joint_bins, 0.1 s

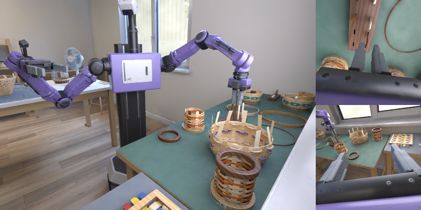R joints -6 45 -125 114 87 100 -69, 414 -424 319, 67 73 -13, 74 -67 0, 94. L joints 135 33 16 73 -15 -80 -47, 587 395 138, 1 0 -100, 96 29 1, 18. Torso joints 621. Base. Camera 1213 -299 400, -88 36 -31, 38 93 0

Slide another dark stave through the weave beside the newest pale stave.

128 128 128 128 128 128 128 255 126 128 128 129 126 131 127 48 128 128 128 128
